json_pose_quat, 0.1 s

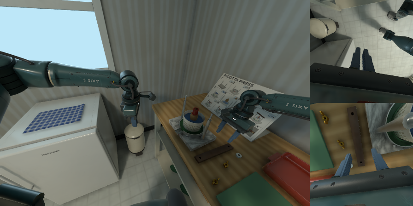R 494 -265 980, -9 17 -98, 84 54 2, 52. L 441 163 1044, 1 0 -100, -99 -16 -1, 8. Base. Head 10 34. Camera 116 15 1393, 81 14 -56, 17 -99 0
{"right": {"position": [0.494, -0.265, 0.980], "rotation": [0.080, -0.477, -0.874, -0.054], "gripper": 0.052}, "left": {"position": [0.441, 0.163, 1.044], "rotation": [0.005, -0.760, 0.650, -0.002], "gripper": 0.008}, "base": [0.000, 0.000, 0.000], "head": [0.167, 0.600]}

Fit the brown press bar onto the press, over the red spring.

{"right": {"position": [0.479, -0.267, 0.972], "rotation": [0.091, -0.503, -0.857, -0.058]}, "left": {"gripper": 0.009}}
